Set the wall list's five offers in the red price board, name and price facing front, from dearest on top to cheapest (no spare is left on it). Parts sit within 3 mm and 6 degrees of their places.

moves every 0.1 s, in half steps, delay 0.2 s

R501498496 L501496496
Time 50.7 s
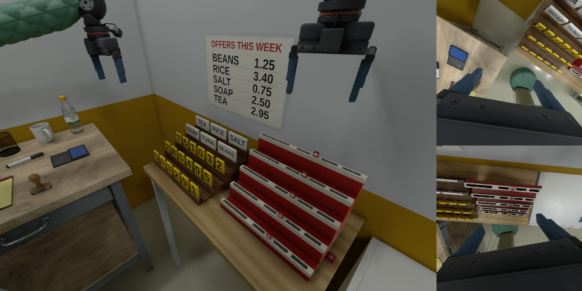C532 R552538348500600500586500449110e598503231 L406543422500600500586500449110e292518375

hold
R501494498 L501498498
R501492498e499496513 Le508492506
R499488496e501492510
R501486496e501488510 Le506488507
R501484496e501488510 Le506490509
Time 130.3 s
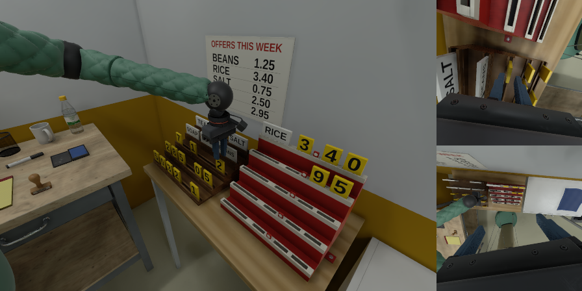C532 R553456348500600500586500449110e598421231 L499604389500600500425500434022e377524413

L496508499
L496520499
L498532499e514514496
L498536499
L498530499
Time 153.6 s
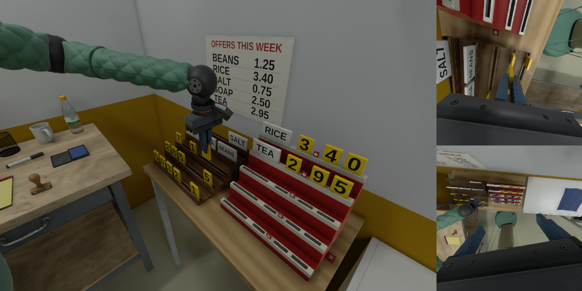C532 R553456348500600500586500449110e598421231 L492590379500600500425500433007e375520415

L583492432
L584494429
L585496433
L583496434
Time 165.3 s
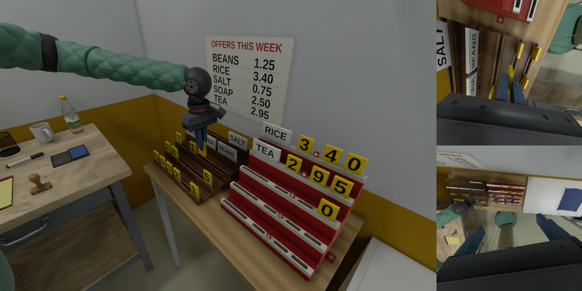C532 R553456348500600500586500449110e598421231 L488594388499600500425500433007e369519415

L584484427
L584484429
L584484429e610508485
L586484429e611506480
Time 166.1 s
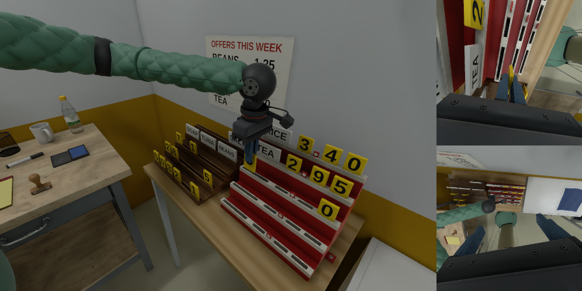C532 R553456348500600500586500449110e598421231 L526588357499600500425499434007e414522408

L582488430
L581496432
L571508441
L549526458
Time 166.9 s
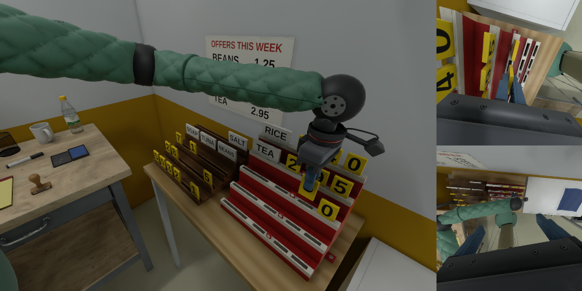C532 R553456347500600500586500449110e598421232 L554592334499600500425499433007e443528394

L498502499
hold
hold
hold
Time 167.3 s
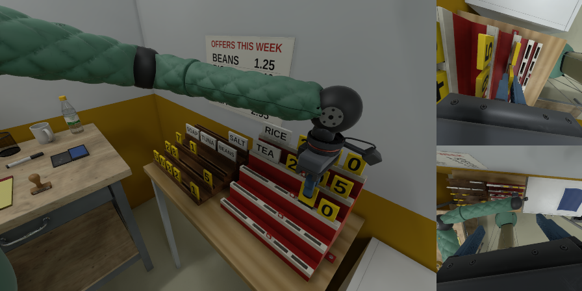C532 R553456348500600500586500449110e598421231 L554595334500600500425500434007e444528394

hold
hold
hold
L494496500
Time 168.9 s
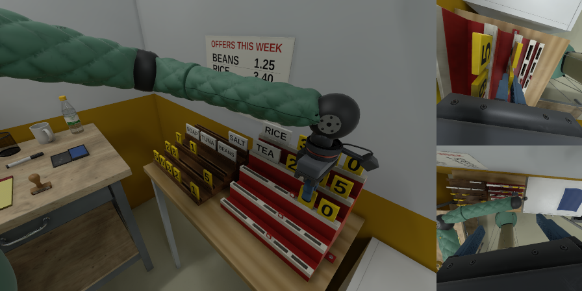C532 R553456348500600500586500449110e598421232 L554599334500600500425500433007e443530393

hold
hold
L496498499502500499510
L496498499500500500506
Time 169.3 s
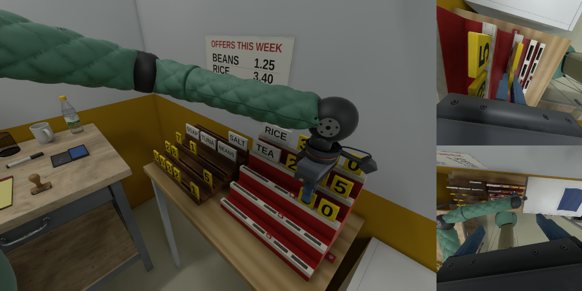C532 R553456348500600500586500449110e598421232 L554600334500600500425500433007e443531393

L498498499500500500500
hold
hold
hold
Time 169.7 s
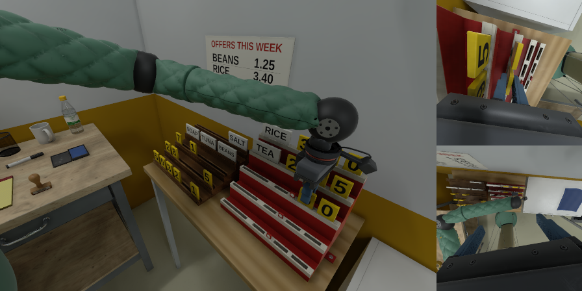C532 R553456348500600500586500449110e598421232 L554600334500600500425500433013e443531393

hold
hold
hold
hold
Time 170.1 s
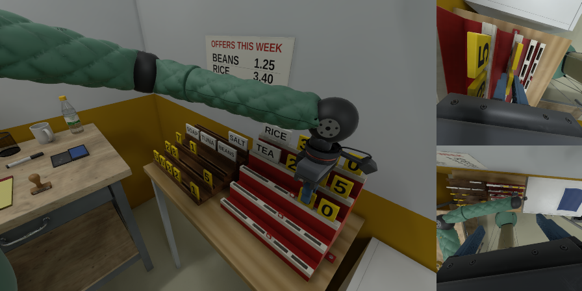C532 R553456348500600500586500449110e598421232 L554600334500600500425500433013e443531393

hold
L496482499500500500509
L496464499
L496444501
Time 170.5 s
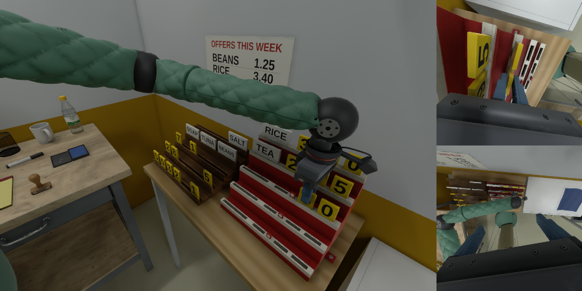C532 R553456348500600500586500449110e598421232 L554599334500600500425500433019e443530393

L493434504
L476440517
L457456532
L434478553e436486538
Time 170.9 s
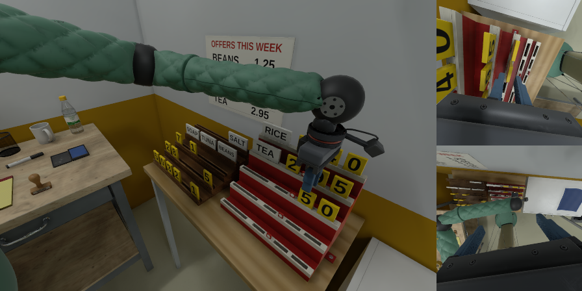C532 R553456347500600500586500449110e598421232 L552587336500600500425500433022e441525396

L417492568e417488544
L410504572e407498540
L411510570e408504534
L412514572500500500500e405504530
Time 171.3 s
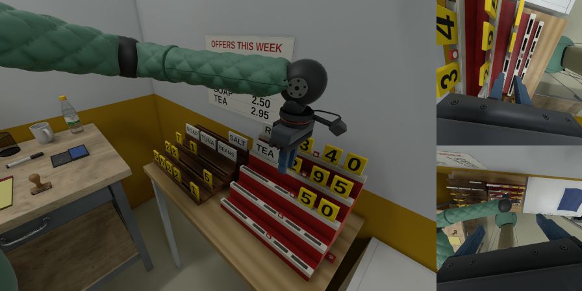C532 R553456348500600500586500449110e598421232 L537585349500600500425500433022e423522405

L413512569e405500526
L412512572e402498522
L414512571e405498518
L410514574e402498514
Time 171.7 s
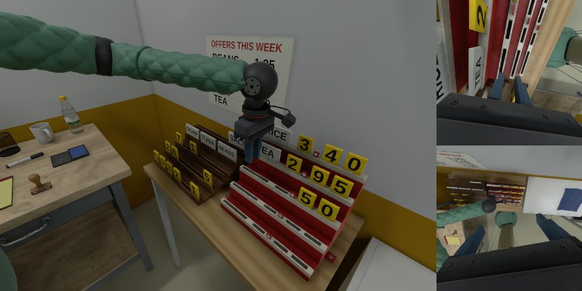C532 R553456347500600500586500449110e598421231 L518589365500600500425500434022e402521412

L408514575e401496510
L412514572
L410514574
L410514572
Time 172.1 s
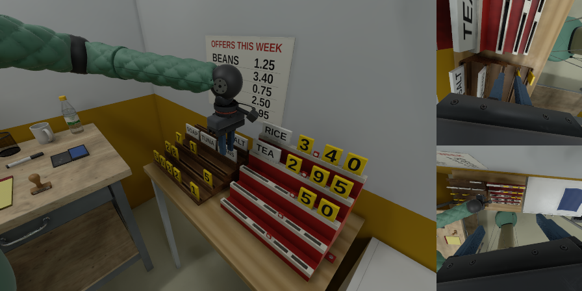C532 R553456348500600500586500449110e598421231 L500592381500600500425500433022e379520414

L412514572
L413514569e417488494
L410516572
L412516572
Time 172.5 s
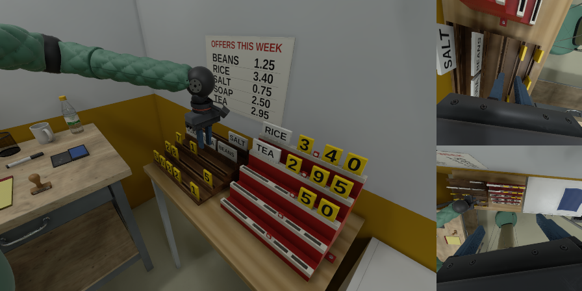C532 R553456348500600500586500449110e598421231 L481596397500600500425500434022e358518414

L414518571
L414518571
L414520571e438490484
L415522569e446490484
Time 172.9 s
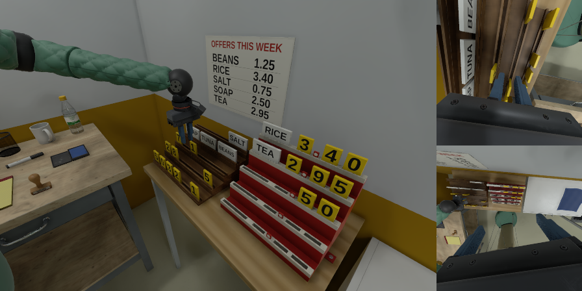C532 R553456348500600500586500449110e598421231 L463600413500600500425500434022e339516410

L418522566e454496484
L430524556e463502485
L442526547e478508489
L466522526e495510495
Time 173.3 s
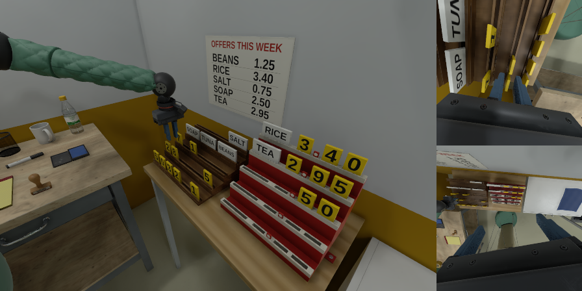C532 R552456348500600500586500449110e598421231 L446606427500600500425500434022e326514406

L483516513e506508500
L495508504
hold
L499498496
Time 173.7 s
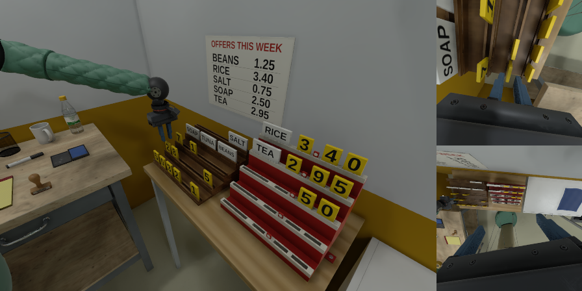C532 R552456348500600500586500449110e598421231 L441610431500600500425500434022e323515404

hold
hold
hold
hold
hold
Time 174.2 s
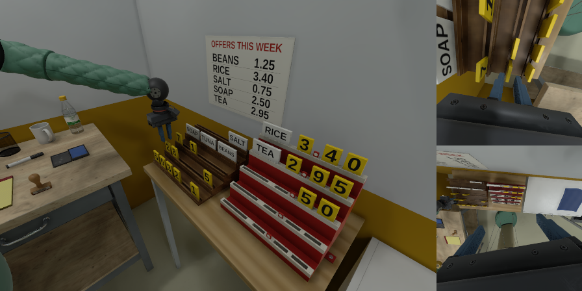C532 R552456348500600500586500449110e598421231 L440610431500600500425500433022e323515404

L503498497
L505498496
hold
hold
L499508496
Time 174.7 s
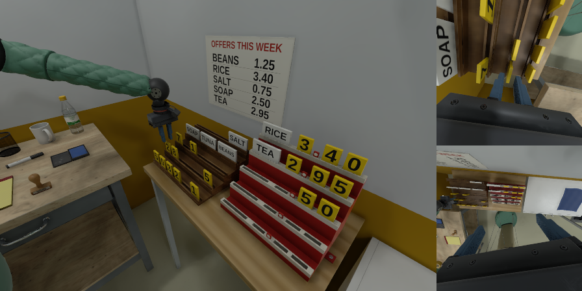C532 R552456348500600500586500449110e598421231 L441610431500600500425500433022e323515404

L499520498
L499530498
L501534498
L501530496
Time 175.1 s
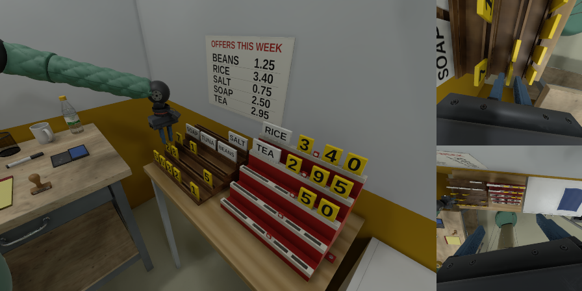C532 R552456348500600500586500449110e598421231 L441614431500600500425500433022e324517404

L501520498
L499508498
hold
hold
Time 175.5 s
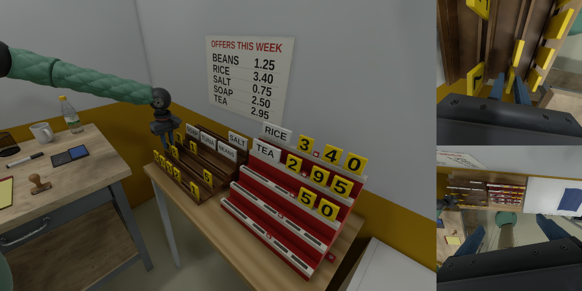C532 R552456348500600500586500449110e598421231 L441620431500600500425500433022e325519404

L499496496500500500478
hold
hold
hold
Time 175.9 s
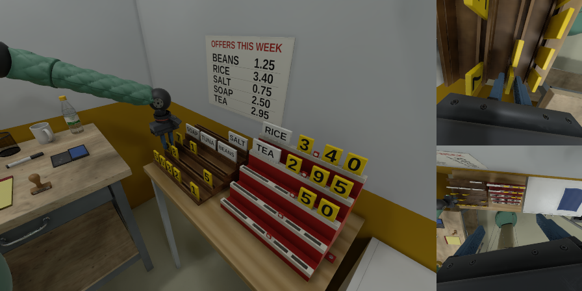C532 R552456348500600500586500449110e598421231 L441620431500600500425500433010e325519404

hold
hold
L501482498
L501464498
L501436498
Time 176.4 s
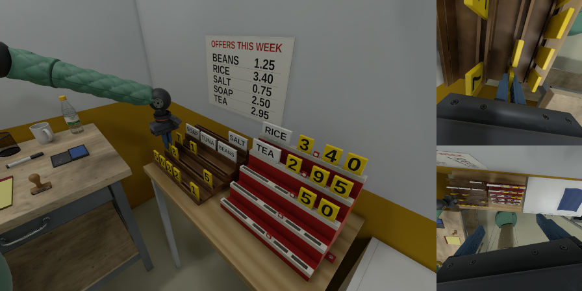C532 R552456348500600500586500449110e598421231 L441619431500600500425500433007e325519404

L505412495e505468509
L518400483e509464512
L531408471e523474515
L552426455e543490519
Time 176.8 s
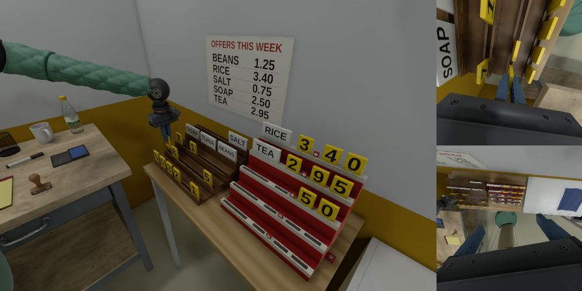C532 R552456348500600500586500449110e598421231 L442605431500600500425500433007e323512405

L567452442e563502524
L583470432e578508528
L585486431e586514526
L584494429e589520523
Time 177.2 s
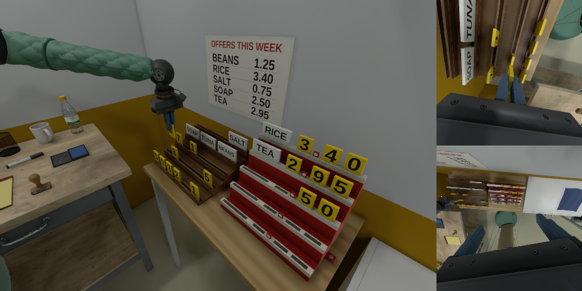C532 R552456348500600500586500449110e598421231 L454591420500600500425500434007e333510409

L582494428e591518521
L585494423
L584494427
L584494427
